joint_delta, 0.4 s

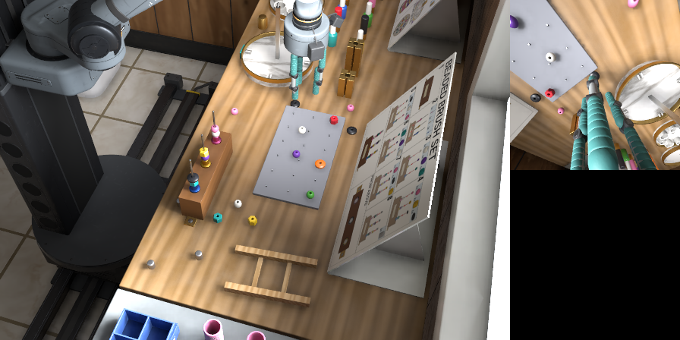R joints 23 -49 49 76 -17 64 94, 611 132 49, 0 0 -100, -100 -8 0, 45. Torso joints 671. Base. Camera 838 -956 1122, -19 59 -78, 96 29 -2

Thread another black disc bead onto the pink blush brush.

R505493496510502493519494
